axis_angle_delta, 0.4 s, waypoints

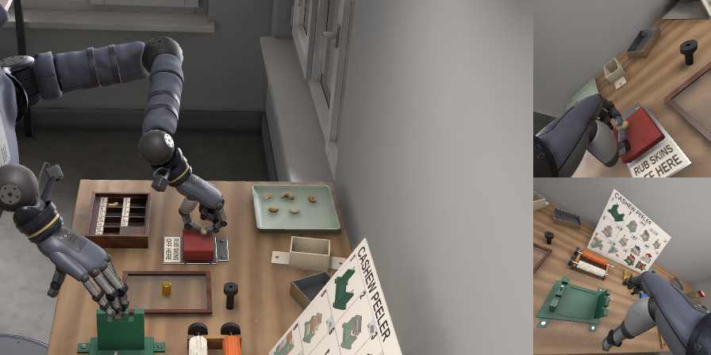R 504 -404 214, 0 0 -100, 100 0 0, 96, tips 15 -12 123, 21 106 124, 4 106 125, -13 107 122, -28 104 102. L 559 79 40, 0 0 -100, -98 -22 0, 1, tips 17 -35 106, 19 -56 108, 7 -45 63, -10 -42 56, -22 -41 51. Base. Camera 988 -1451 1121, -17 85 -51, 97 23 6

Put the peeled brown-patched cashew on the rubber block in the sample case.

right position: -0.1 0.0 0.1; rotation: -0.46 -0.89 -0.08 0.1
left position: -5.1 1.0 2.0; rotation: 0.00 0.00 -1.00 25.1; gripper: 0.0; thumb: 0.0 -0.6 -0.3; index: 0.1 0.6 -0.4; middle: 0.0 0.1 0.1; ring: 0.0 0.0 0.0; little: 0.1 0.1 0.1
base: 0.0 0.0 0.0
